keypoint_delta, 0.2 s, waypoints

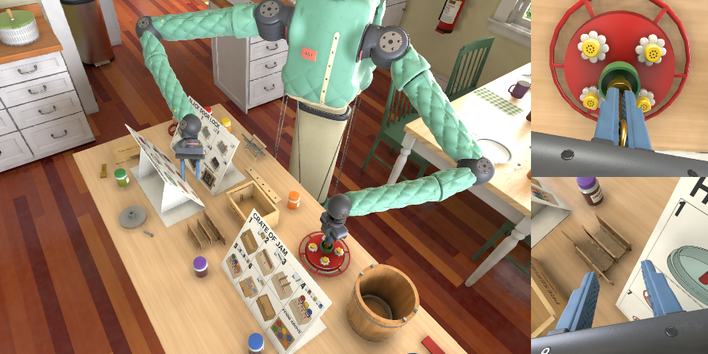R -254 1055 975, 2 74 -67, -100 0 -2, 46. L 303 1156 760, -1 100 0, 44 0 -90, 4. Base. Camera 2053, 4 73 68, 100 -5 0

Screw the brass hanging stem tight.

R500501500 L500508500497500504503500496 B500500500
